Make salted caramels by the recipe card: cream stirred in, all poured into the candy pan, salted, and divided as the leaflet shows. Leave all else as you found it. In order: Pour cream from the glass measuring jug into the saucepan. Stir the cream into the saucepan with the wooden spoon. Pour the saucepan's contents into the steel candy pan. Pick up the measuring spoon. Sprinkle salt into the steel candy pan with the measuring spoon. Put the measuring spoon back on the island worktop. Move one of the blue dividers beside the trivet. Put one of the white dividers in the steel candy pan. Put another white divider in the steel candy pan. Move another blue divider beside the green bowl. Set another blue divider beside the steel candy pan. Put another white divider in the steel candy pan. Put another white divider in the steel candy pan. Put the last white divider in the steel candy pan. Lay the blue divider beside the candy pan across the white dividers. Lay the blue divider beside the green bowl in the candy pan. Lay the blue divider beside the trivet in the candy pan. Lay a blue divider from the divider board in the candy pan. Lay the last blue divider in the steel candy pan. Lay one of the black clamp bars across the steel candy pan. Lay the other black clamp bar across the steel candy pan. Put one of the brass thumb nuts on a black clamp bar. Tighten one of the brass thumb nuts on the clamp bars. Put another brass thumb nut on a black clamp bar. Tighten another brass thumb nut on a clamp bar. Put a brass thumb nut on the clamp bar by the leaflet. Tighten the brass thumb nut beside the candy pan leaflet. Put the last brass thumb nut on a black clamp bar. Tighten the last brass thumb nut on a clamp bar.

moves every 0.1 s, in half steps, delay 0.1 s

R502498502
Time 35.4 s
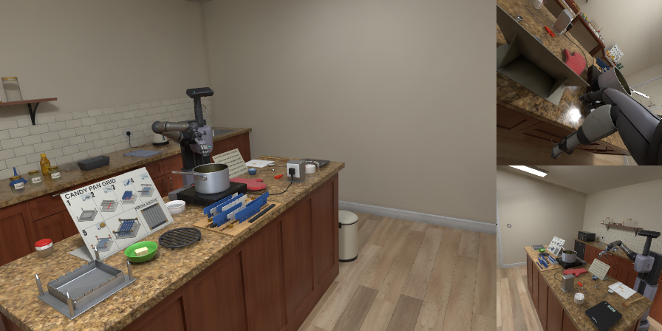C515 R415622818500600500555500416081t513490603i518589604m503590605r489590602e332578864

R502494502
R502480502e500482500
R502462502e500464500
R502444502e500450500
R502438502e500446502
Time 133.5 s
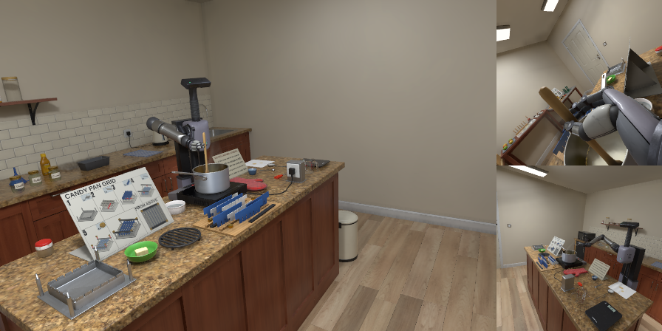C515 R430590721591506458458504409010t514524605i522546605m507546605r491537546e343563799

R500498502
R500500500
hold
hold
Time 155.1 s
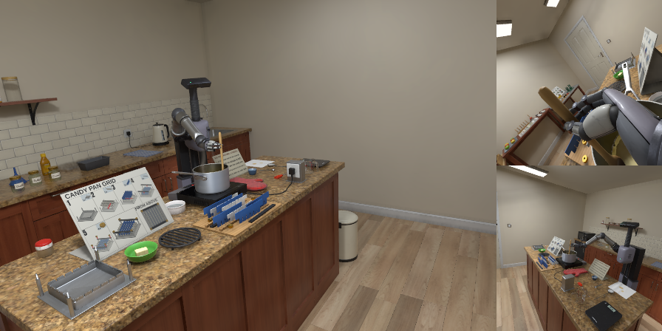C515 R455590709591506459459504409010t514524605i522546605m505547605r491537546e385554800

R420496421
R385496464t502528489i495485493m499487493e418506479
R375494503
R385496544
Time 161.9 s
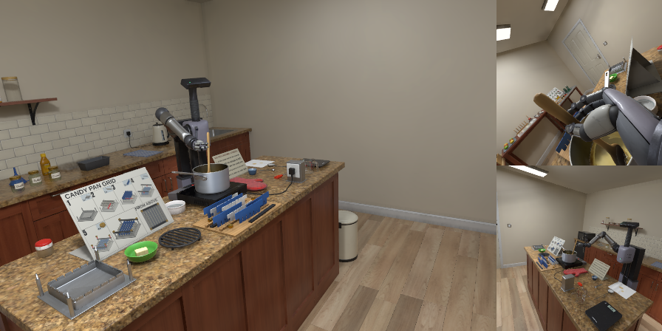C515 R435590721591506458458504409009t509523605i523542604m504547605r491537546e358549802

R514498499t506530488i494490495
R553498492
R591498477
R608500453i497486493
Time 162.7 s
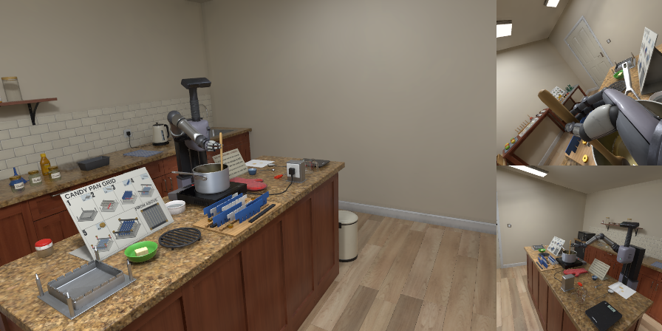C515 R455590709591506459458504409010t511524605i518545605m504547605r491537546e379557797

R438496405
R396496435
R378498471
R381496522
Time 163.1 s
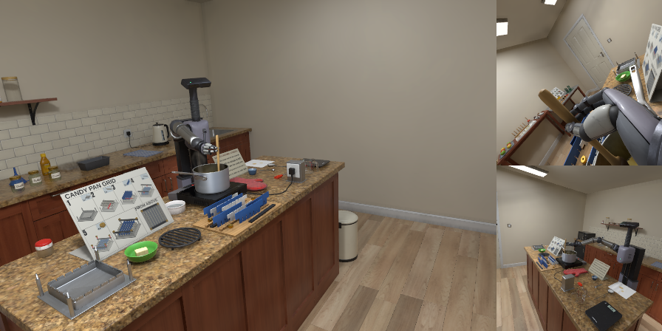C515 R448590691591506459459504409010t511524605i518545605m504547605r491537546e379570791

R411494563
R466496597e426434534
R519498607e474436533
R565500589e526448523
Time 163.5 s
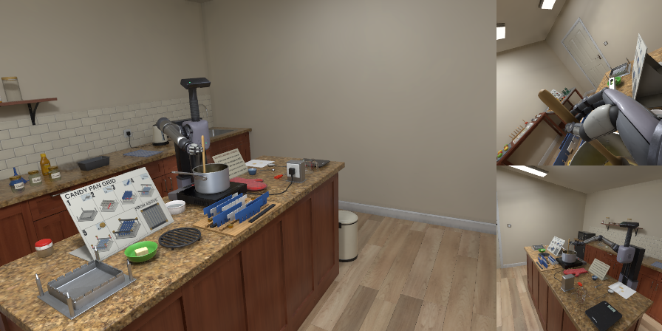C515 R431590698591505458458504409010t511524605i518545605m504547605r491537546e360563794

R592500560
R608502528
R595502498
R542498460
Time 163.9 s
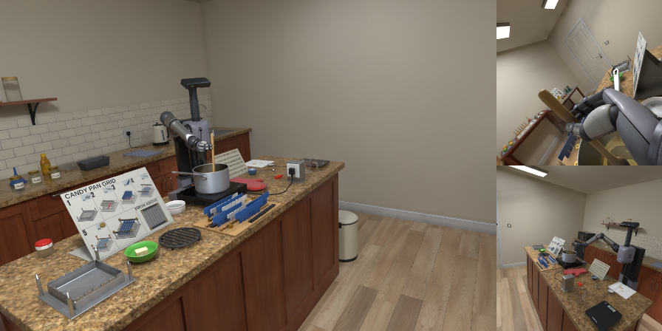C515 R445590710591505458458504409010t511524605i518545605m504547605r491537546e368556797

R480496442
R427496466
R403498508
R404496550
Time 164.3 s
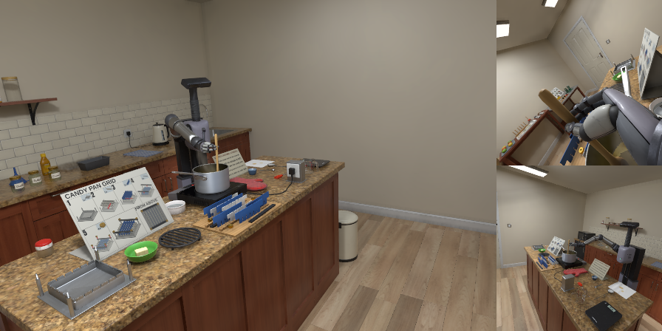C515 R446590703591506458458504409010t511524605i518545605m504547605r491537546e372560795

R435496565
R503496549
R553498510
R557500456
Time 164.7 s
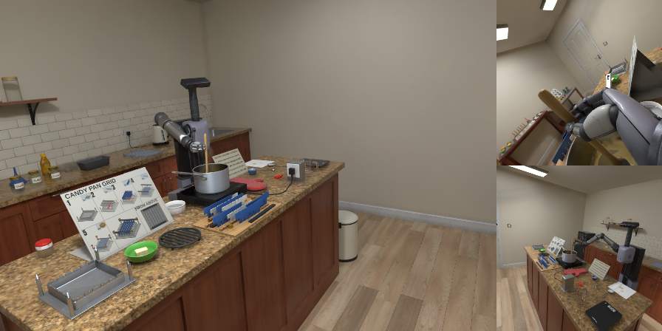C515 R433590711591505458458504409010t511524605i518545605m504547605r491537546e358556798

R519502418
R464500408
R419498431
R399496487
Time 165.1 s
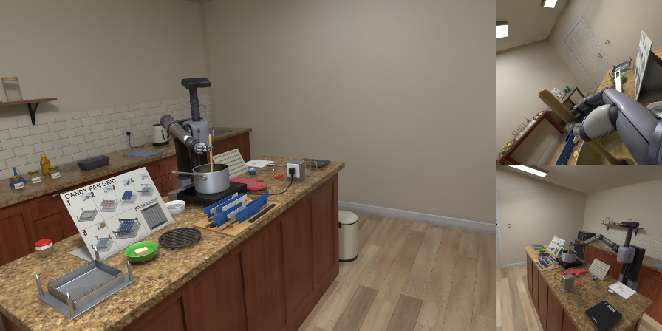C515 R439590700591506459459504409010t511523605i518545605m504547605r491537546e366562794

R407494546
R448494595t506529488m500487492
R498496616
R551500610e503448528
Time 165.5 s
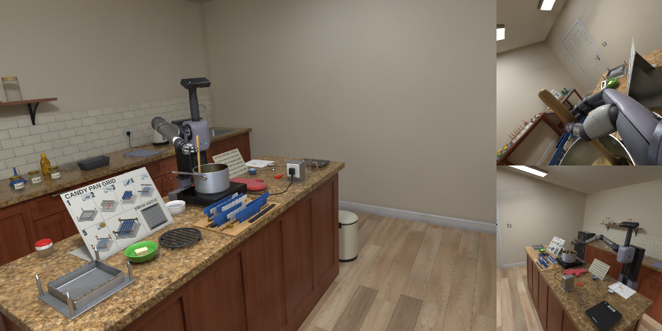C515 R423590703591505458458504409010t511523605i518545605m505546605r491537546e350562796

R587500586m497489494
R611500552
R621500517
R617500478
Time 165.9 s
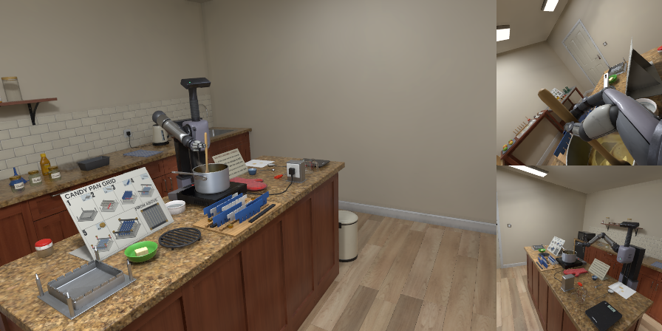C515 R435590719591505458458504409010t512523605i518545605m508546604r491537546e356553800

R604500445
R582498414
R551498395i498486493m496488493
R504496388
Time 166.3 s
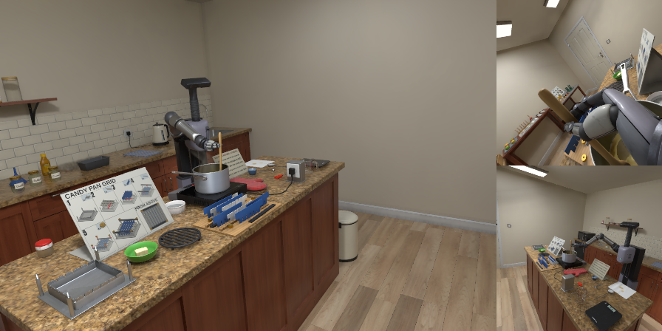C515 R454590711591506459458504409010t512523605i518545605m508546604r491537546e375558796

R457496395
R410496420
R382498453
R370496492
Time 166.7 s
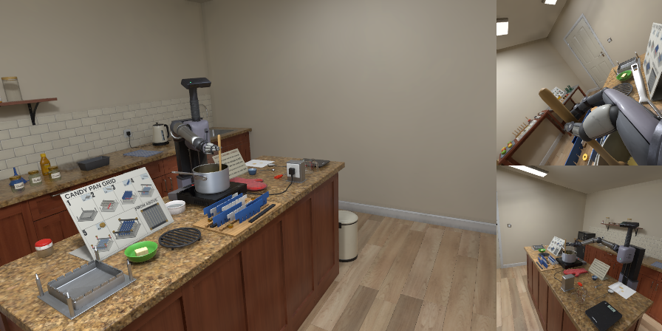C515 R451590692591506459459504409010t512523605i518545605m508546604r491537546e380571791

R378496529
R393494563
R416496590
R448498611
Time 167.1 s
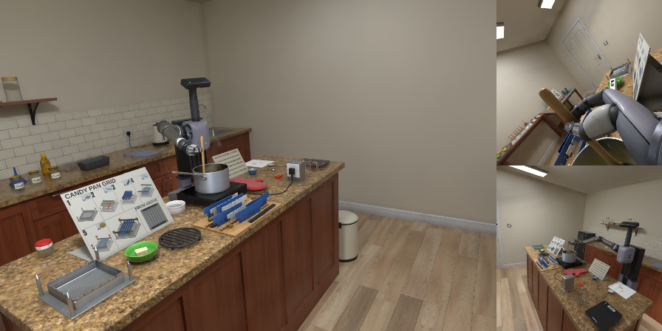C515 R428590694591505458458504409010t513523605i518545605m507546604r491537546e358568792

R485500621
R534500616e479454532
R560500595
R552500558
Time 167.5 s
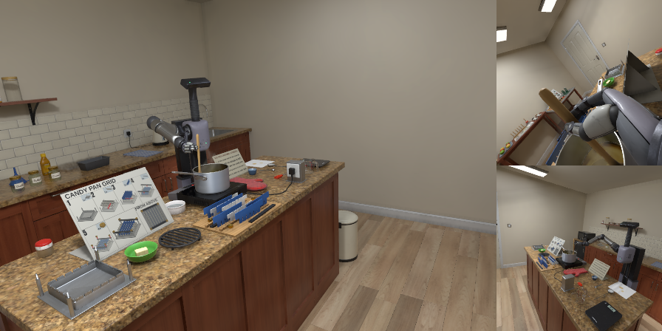C515 R423590713591505458458504409010t513523605i518545605m507546604r491537546e344560799

hold
hold
R500498502
hold
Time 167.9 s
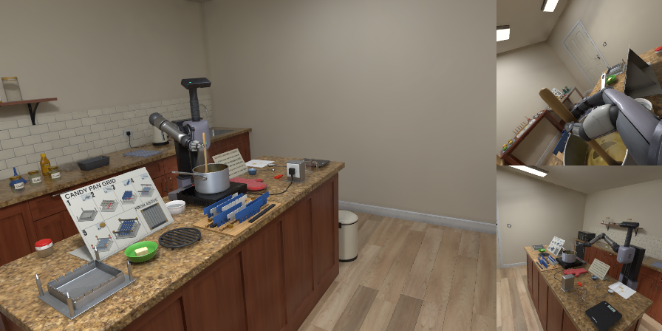C515 R430590720591506458458504409010t512523605i518545605m507546604r491537546e347557800

Rt505530488i499487494m497487493
R502498502
Ri498488495m498488494
R506498503i496491496m502491496
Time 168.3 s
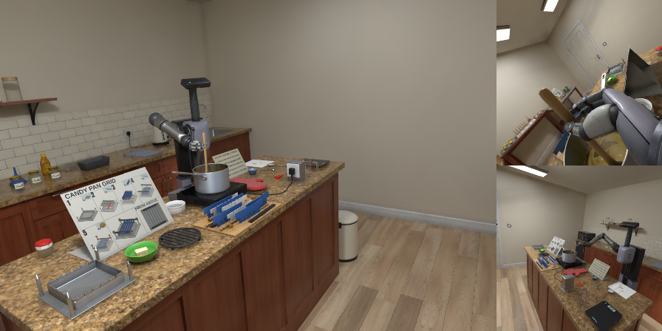C515 R430590721591506458458504409010t513523605i522545605m503546604r491537546e347557800

R544498503m503493497
R588496501i496489495m503492496
R616498484t503528488i496486494m500487493
R619500460
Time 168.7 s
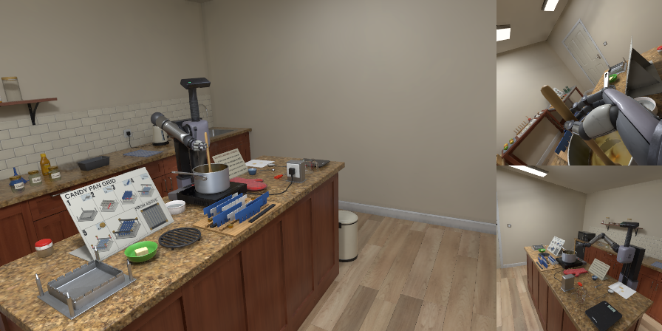C515 R436590720591505458458504409010t515525605i521548606m505548606r491537546e354556799

R600500432
R574498409t502527489m498485492
R527496394
R479496393
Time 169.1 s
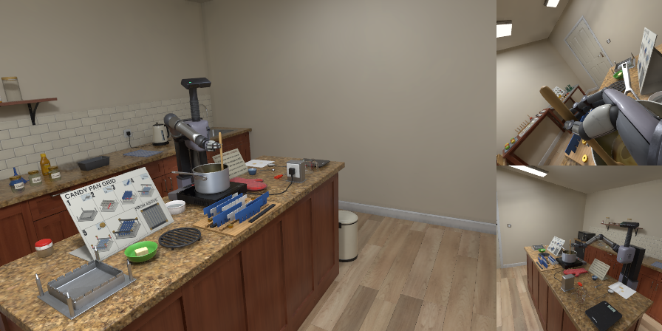C515 R455590709591506459458504409010t514525605i521547606m506547605r491537546e374560795

R426496420i496485493m499487493
R390496456
R373496499t501527489i497484493m501489494
R378496533i498482492m503492496
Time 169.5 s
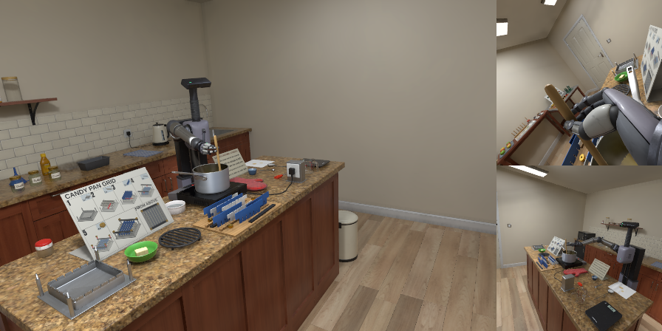C515 R447590694591506459458504409009t515525605i518548606m501545605r491537546e373569791

R395496565
R414498585t500527489i496485494m501489494
R455498606i496487494m501487493
R495498606
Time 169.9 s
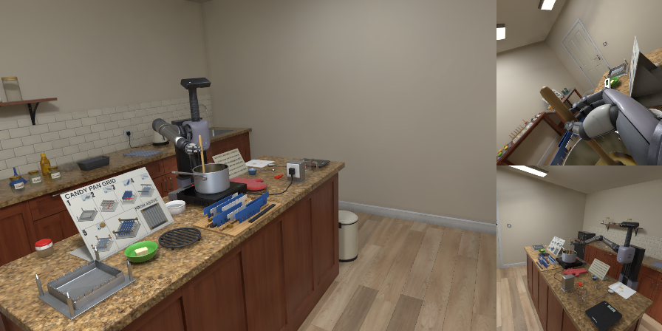C515 R426590702591505458458504409010t513525605i521547606m504547606r491537546e351565795

R543498565i496486493m499486492
R577500510i496487494m497485491
R589500455
R578502424t504528489i497486494m500487493
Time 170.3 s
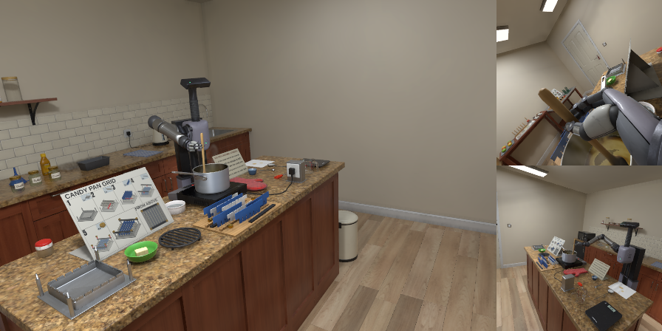C515 R430589715591505458458503409010t512524605i520547605m504547605r491537546e348561798

R548500405m502490495
R514498403
R464496426t502528489i498485493m500488494
R429496464
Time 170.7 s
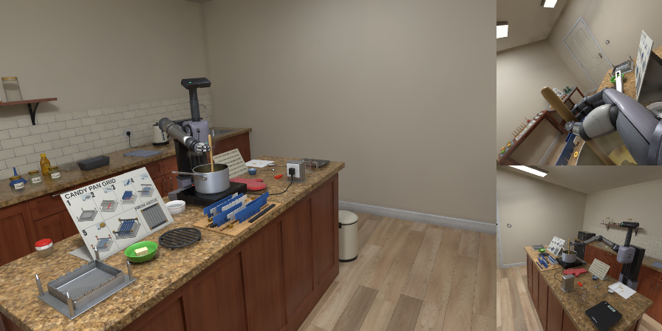C515 R441590699591506459459504409010t513524605i519547605m503547605r491537546e365566792

R443496522
R491496569t503528488i496488494m500487493
R548496581i496490495
R586498565
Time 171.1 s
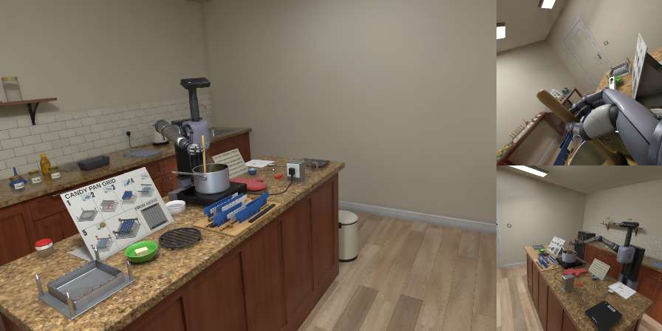C515 R432590699591505459458504409010t511524605i522545605m506547605r491537546e357567793

R605500531t505528488i496489495m496485491
R603500497
R559498454
R504498428i497487494m500487494
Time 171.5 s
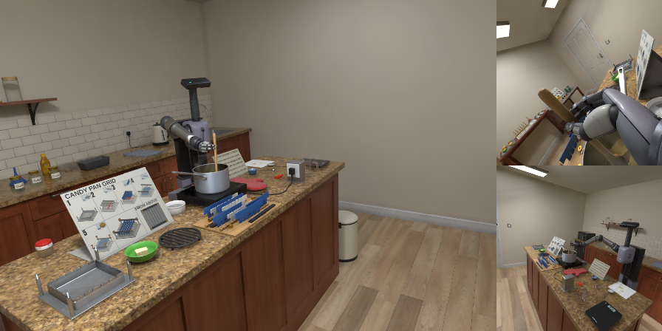C515 R448590706591506458458504409010t512524605i520546605m505547605r491537546e369563793

R440498443i497486494m501489495
R399498483m499488494
R384494532i496487494m496485491
R393494565
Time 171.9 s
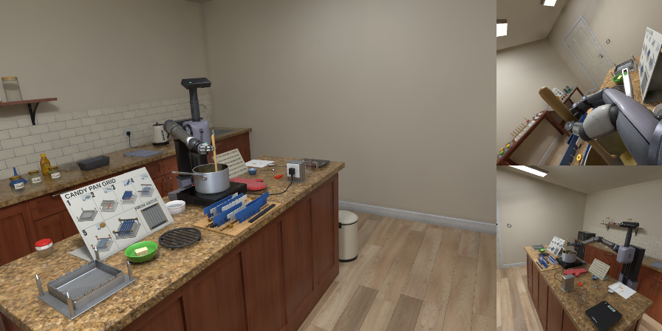C515 R443590696591506458458504409010t513524605i521546605m507547605r491537546e368568791

R422496594t503528489m499487493
R456500610
R515500606
R565500587m502490495
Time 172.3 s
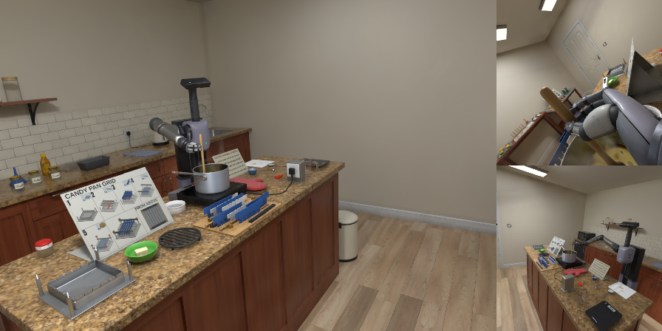C515 R427590710591505458458504409010t513524605i521546605m502546605r491537546e347563797

R606498545
R620500503
R617500460m501489494
R602500432
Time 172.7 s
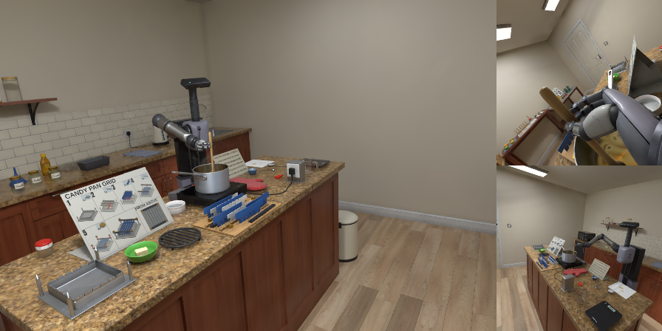C515 R442590720591505458458503409010t513524605i521546605m504547605r491537546e356559797

R574498407
R542498392m499487493
R494496391
R448496400m501488494
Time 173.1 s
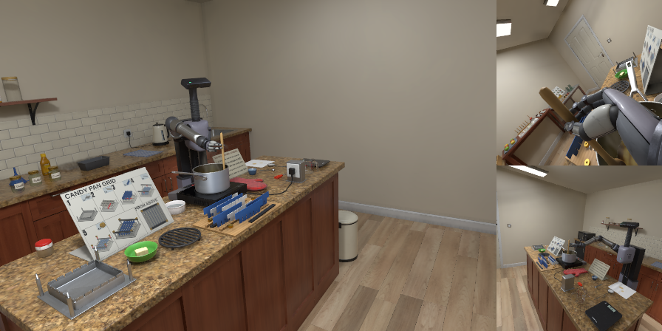C515 R457590704591506459458504409010t513524605i521546605m503547605r491537546e376566793

R405496428t503529488m504491496
R380498459
R371496500m501488494
R378496533
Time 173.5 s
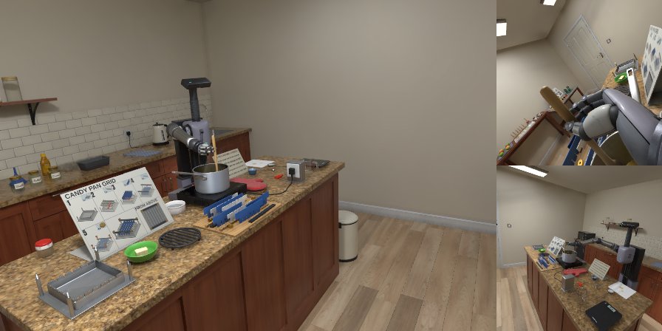C515 R444590690591506459458504409010t513524605i521546605m505547606r491537546e373574790

R396494567m499487492
R420496594
R456498616m496486491
R493500624
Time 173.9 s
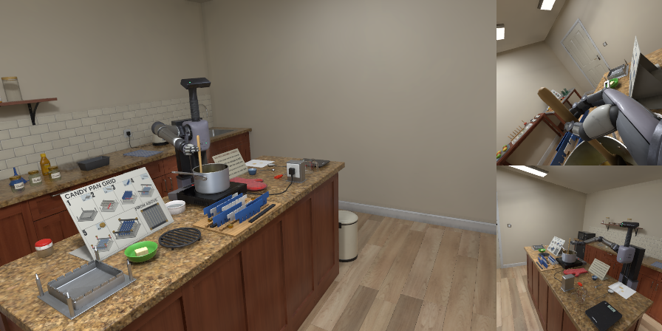C515 R424590698591505458458504409010t513524605i521546605m508547605r491537546e349569794

R542500613
R575500588m499488493
R569500554
R538502524
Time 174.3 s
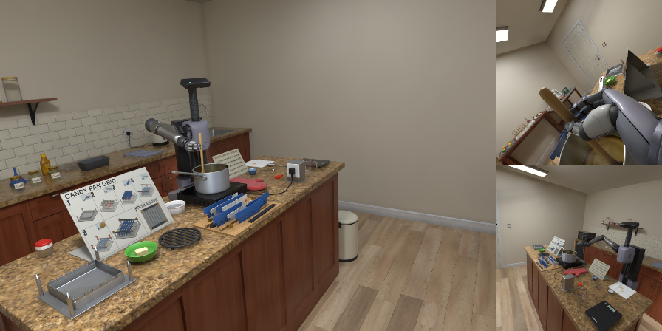C515 R428590718591505458458504409010t513524605i521546605m504547605r491537546e342564799

R509500509
hold
hold
hold
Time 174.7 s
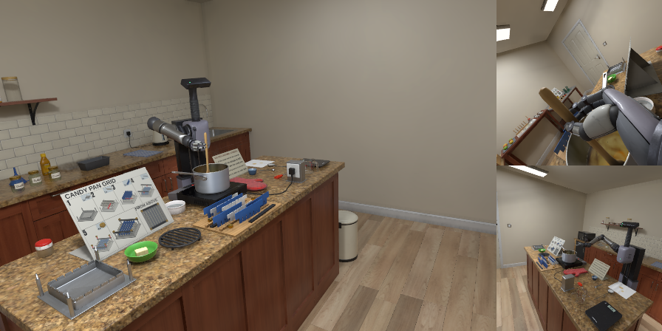C515 R432590721591505458458504409010t513524605i521546605m504547605r491537546e344563798

hold
hold
hold
hold
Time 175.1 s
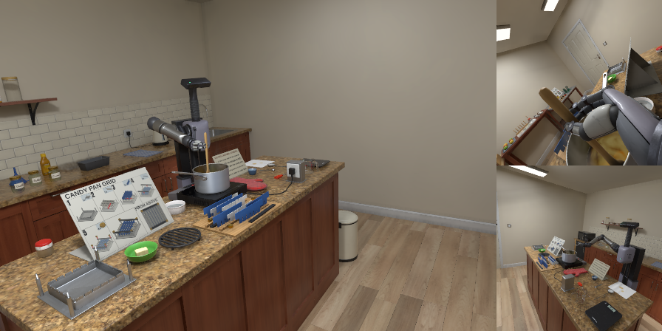C515 R432590721591506458458504409010t513524605i521546605m504547605r491537546e344563798

R547496497
R590496489
R618500472
R614500450t504528488i496486493m500488494
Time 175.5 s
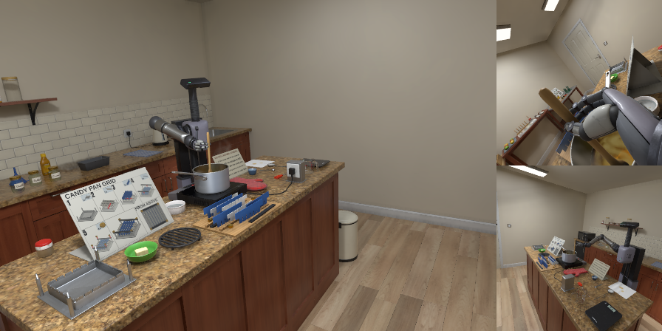C515 R438590720591505458458504409010t513524605i521546605m504547605r491537546e351561796

R591500421
R559498400
R516498389t505530488i493490496
R471496390
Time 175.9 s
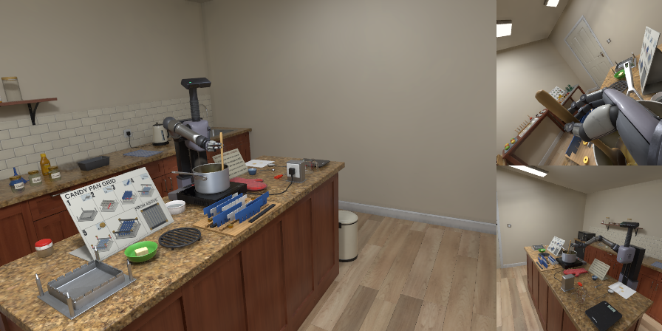C515 R456590707591506459459504409010t512523605i524544604m506547605r491537546e373565792

R425496414
R391496444t505528488i496485493
R378496491
R390494537
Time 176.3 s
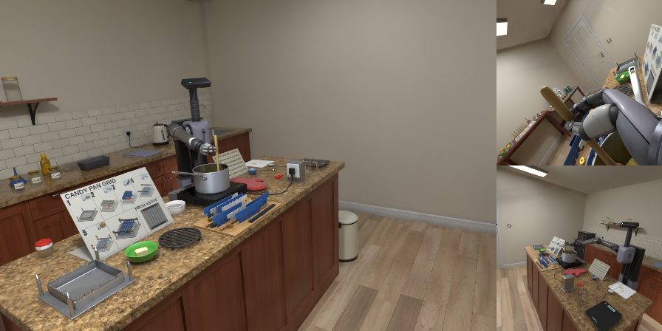C515 R447590691591506459458504409010t514524605i521547605m506547605r491537546e374575790

R431496581
R479498606t504529488i493488494m498487493
R533500604
R571500586
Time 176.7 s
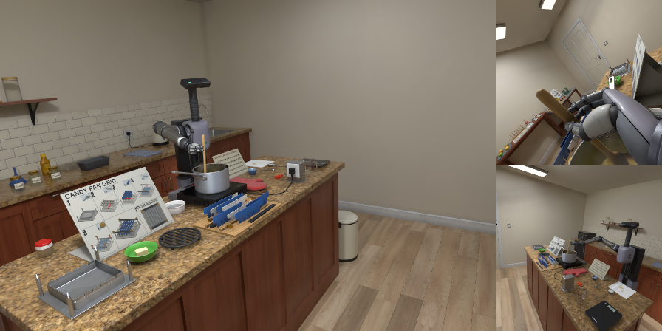C515 R432590701591505458458504409010t513524605i523545605m504547605r491537546e354569793

R599500555t505529488i496485493m503490495
R602500523i496484492
R561498474
R507498438t502529488i494485493
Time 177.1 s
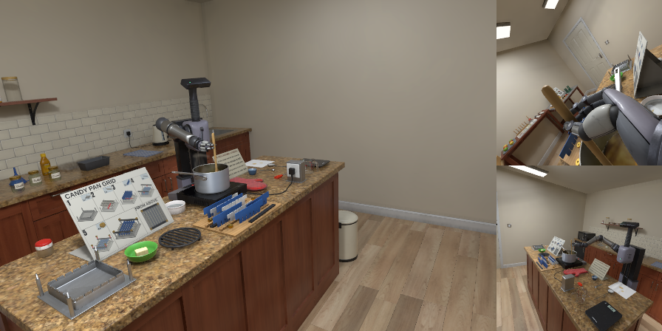C515 R447590712591505458458504409010t515523605i522546605m505546605r491537546e361564793

R447498448t503530488i492488495m498488494
R411498487
R398496529t505529488i494486493m499487493
R414494553i497482491m502489493
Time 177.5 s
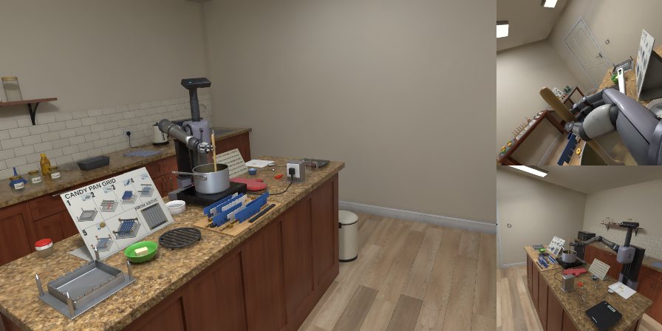C515 R442590703591506458458504409010t513524605i519547606m502546605r491537546e361567792

R481496546
R546498521t501528488m503492495
R565500471
R542502426t501529488i495484492m501490495
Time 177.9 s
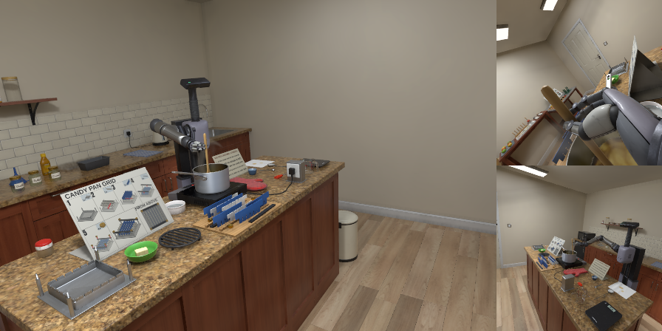C515 R435589710591505458458504409010t515524605i521546605m503546604r491537546e352566794

R486500406
R439498415
R407496468
R402496530
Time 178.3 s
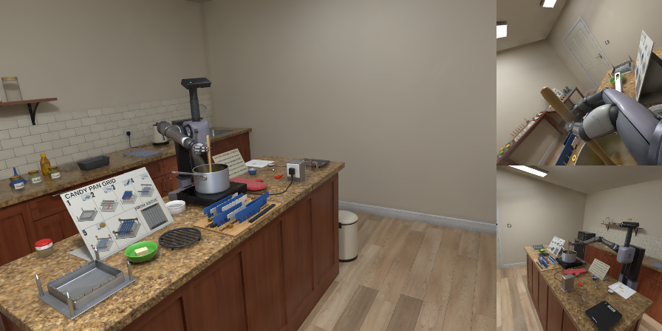C515 R437590696591506459459504409010t513524605i518546605m505546605r491537546e360571791

R434494588
R478496616
R532498616
R574500598
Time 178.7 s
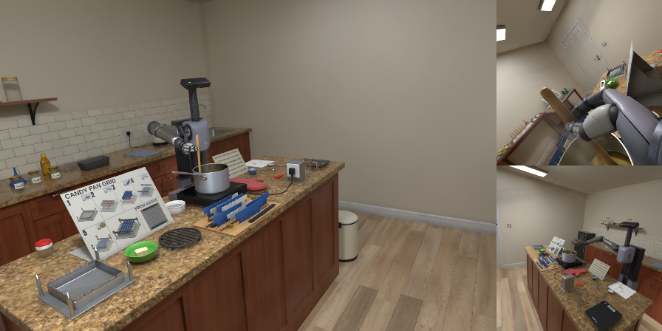C515 R423590706591505458458504409010t512524605i518546605m505546605r491537546e343569796

R604500565
R619500533
R620500491
R611500456
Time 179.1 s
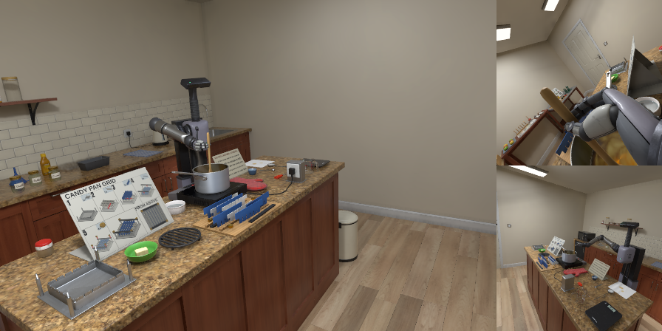C515 R439590719591506458458504409010t512524605i518546605m505546605r491537546e351563796

R591500423
R563498400
R516496389
R471496390
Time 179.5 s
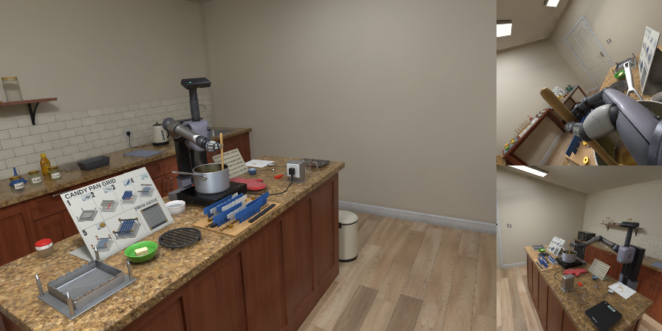C515 R456590707591506459458504409010t512524605i518546605m505546605r491537546e372567792

R423496413
R391496442
R373496481
R376496517
